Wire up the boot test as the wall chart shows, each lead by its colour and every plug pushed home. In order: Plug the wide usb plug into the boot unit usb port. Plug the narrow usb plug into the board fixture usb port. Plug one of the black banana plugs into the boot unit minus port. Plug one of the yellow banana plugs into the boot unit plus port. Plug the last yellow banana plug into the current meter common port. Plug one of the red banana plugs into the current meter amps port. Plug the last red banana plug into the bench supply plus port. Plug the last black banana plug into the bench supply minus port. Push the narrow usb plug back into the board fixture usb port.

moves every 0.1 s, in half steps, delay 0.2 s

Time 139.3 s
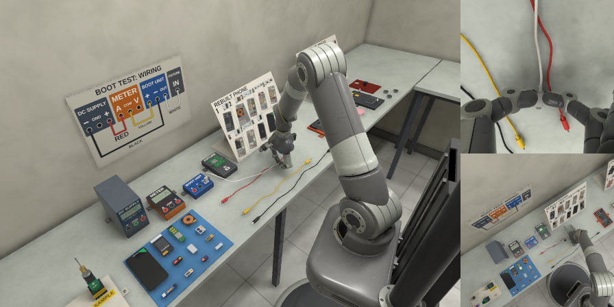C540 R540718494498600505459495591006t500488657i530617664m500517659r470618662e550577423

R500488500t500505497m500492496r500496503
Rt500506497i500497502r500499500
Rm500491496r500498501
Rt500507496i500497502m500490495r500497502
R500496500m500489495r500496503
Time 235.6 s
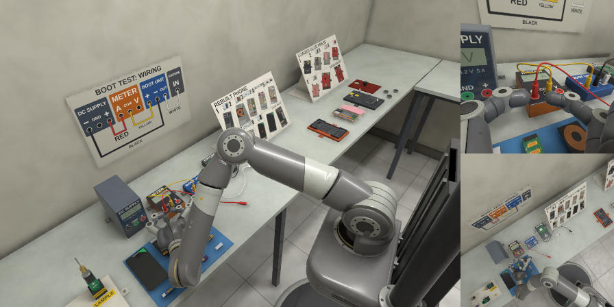C540 R427706421462511592592497539020t500477658i530623658m500521660r470623659e494625410

hold
hold
R501496494t500495500m500504500
R506490491
R514484491500498498500i500503497
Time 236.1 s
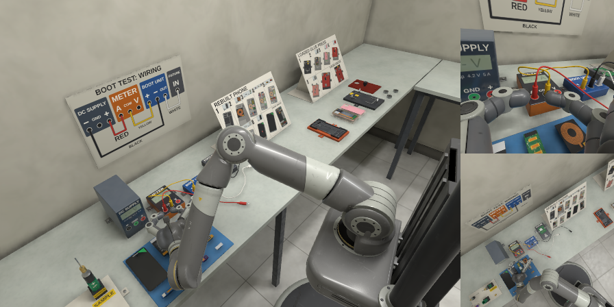C540 R427704420462511592592497538020t500477658i530623659m500521660r470625657e494624409

R523482496497496495500
R541488518491490486500
R557494540486484477500e564442569
R564498547481482472500e582420563
R563500541478480465500e594408551
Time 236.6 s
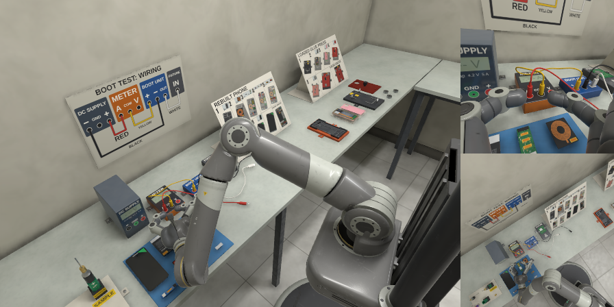C540 R435701421458519589589492544029t500472658i530622659m500525660r470625657e503613417

R560502536475482462500e604418551
R557502533475486462500e609440560
R555502531473486462500
R554500529471488462500
R554500527471490460500e608470543
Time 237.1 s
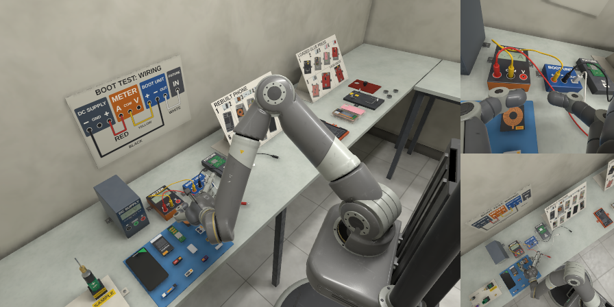C540 R451702431456551574575476562029t500472658i530622659m500525660r470625657e531594432

R554500527470490457500e600482540
R554500527468490455500e591492536
R552498524466490455500e575504535
R551500522466492457500e557516533
R551502520466492457500e538526534
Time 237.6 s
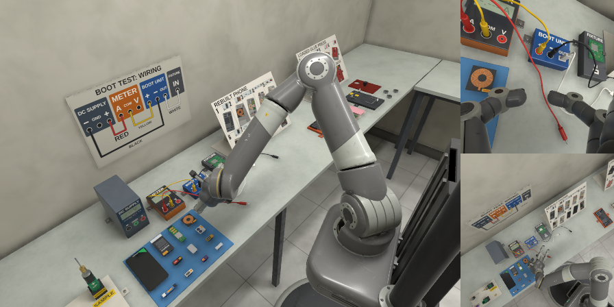C540 R468703438476583551556468577029t500472658i530622659m500525660r470625657e557589442

R551504518466490455500e520532532
R550504516466490455500e505542536
R550504516466490455500e495550538
R548508513466488457500e484546530
R547512511466486457500e474538519
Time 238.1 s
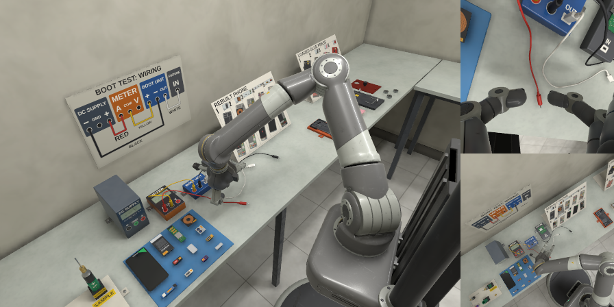C540 R483704442510597522535476591029t500472658i530622659m500525660r470625657e563599451

R543516508471486462500e469534514
R533520506477490471500e471532513
R518522501487494483500e478526510
R506522499e484520507
R500518498
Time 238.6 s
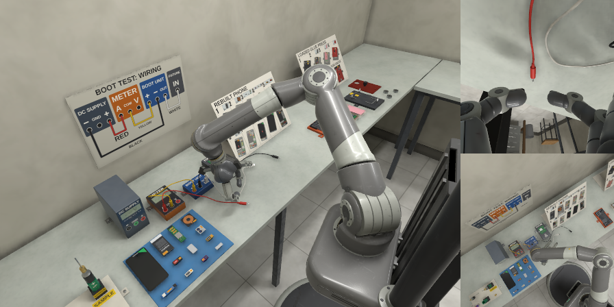C540 R494708444539592499519493598029t500472658i530622659m500525660r470625657e558607455

R500512500
hold
hold
R500502500
R498520502500502498500
